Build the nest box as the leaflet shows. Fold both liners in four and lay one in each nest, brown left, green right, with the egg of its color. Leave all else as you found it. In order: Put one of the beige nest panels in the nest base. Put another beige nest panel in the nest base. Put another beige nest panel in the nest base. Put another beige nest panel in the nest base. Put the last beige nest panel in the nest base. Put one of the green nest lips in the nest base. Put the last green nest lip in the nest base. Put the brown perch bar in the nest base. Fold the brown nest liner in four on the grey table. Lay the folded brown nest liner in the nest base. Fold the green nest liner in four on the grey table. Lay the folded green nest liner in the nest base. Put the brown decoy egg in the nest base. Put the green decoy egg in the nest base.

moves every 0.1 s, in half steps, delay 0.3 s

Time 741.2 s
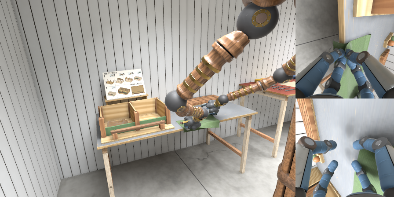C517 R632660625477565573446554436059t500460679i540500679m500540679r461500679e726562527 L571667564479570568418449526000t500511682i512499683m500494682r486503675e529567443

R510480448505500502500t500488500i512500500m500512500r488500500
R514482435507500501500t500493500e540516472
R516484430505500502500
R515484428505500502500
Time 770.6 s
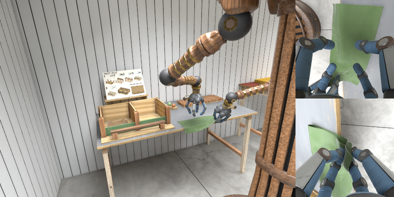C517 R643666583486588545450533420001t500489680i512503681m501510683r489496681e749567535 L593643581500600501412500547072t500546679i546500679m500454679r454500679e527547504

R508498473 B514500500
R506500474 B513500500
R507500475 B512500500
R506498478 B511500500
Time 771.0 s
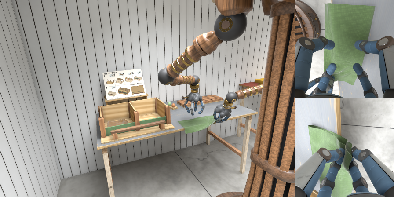C517 R643666583486588545450533420001t500489680i512503681m501510683r489496681e750567539 L591643588500600501412500547072t500546679i546500679m500454679r454500679e525547510

R505498481 B509500500
R505498481 B508500500
R504500483 B507500500
R503498488 B506500500
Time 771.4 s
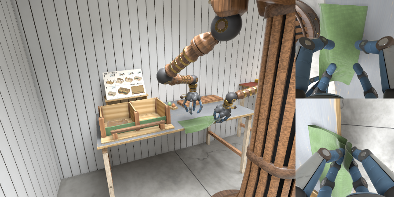C517 R643666583486588545450533420001t500489680i512503681m501510683r489496681e750567542 L589643593500600501412500547072t500546679i546500679m500454679r454500679e523547515

R502498490 B505500500
R501498493 B503500500
B502500500
R500498496
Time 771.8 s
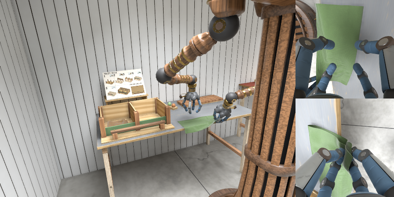C517 R643666583486588545450533420001t500489680i512503681m501510683r489496681e750567544 L588643596500600501412500547072t500546679i546500679m500454679r454500679e522547518

hold
hold
L504498498t500499500i499500500m500501500r501500500
L509500501t500495500i495500500m500505500r504500500
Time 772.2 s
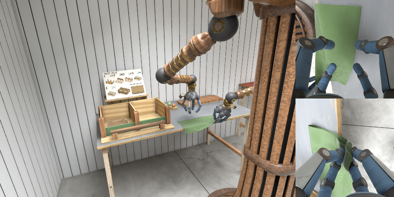C517 R643666584486588545450533420001t500489680i512503681m501510683r489496681e750567545 L588643597500600501412500547072t500546679i546500679m500454679r454500679e522547519

L522502506500502500500
L535502511500506500500t500495500i495500500m500505500r504500500
L547504515500506500500t500496500i496500500m500504500r504500500
L557504517500506500500t500499500i499500500m500501500r501500500
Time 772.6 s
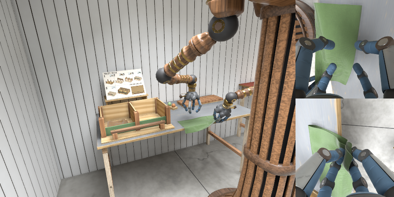C517 R643666583486588545450533420001t500489680i512503681m501510683r489496681e750567545 L589643597500600501412500547069t500544679i544500679m500456679r455500679e523547520

L562504517500508500500t500492497i488500496m500512496r512500496
L562504517500508500500t500499500i499500500m500502500r502500500
L562506517502508499500t500495499i493500498m500507498r507500498e553494538
L560506518502508499500t500503502i504500502m500496502r497500502
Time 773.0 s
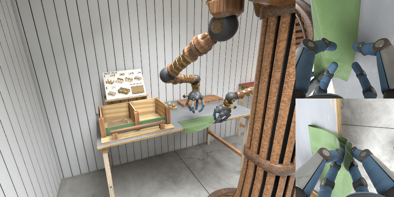C517 R643666583487588545450533420001t500489680i512503681m501510683r489496681e750567545 L599644600500600500414500551058t500538679i539500679m500461679r460500679e531548526

L558506519502508499500
L557506517500506500500t500501501i502500502m500498502r498500502
L551510513500506500500t500497499i496500499m500504499r503500499
L544514512502506499500t500499500i499500500m500501500r501500500
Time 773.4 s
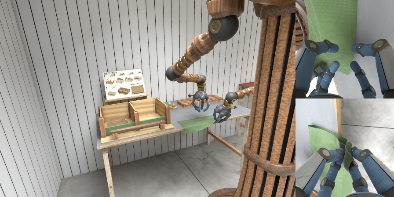C517 R643666583486588545450533420001t500489680i512503681m501510683r489496681e750567545 L613646605500600500417500556049t500534678i534500677m500467677r466500677e542547533

L537518510502504499500
L534518509502504499500
L536520509502504499500
L536520509502504499500
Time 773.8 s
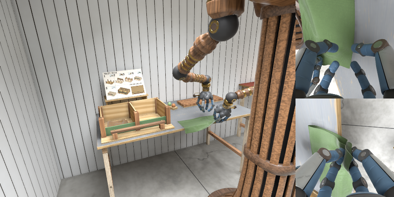C517 R643666584486588545450533420001t500489680i512503681m501510683r489496681e750567545 L625649609500600499420500560050t500535679i534500678m500466678r465500678e556547539

L536520509
L534518508502504499500
L528516505
L522512506503502501500
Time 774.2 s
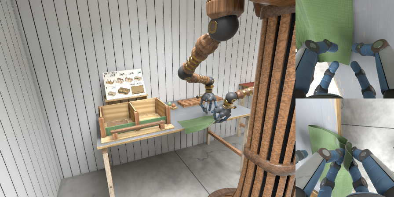C517 R643666583486588545450533420001t500489680i512503681m501510683r489496681e750567545 L632653611500600499422501562051t500535679i535500679m500465679r465500679e564548541

L514506503
L506502500
Le509494505
hold
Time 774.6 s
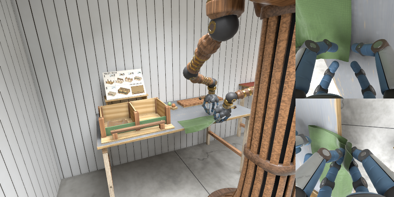C517 R643666584486588545450533420001t500489680i512503681m501510683r489496681e750567545 L639658614500600500423500564051t500535679i535500679m500465679r465500679e573548542

hold
hold
hold
hold
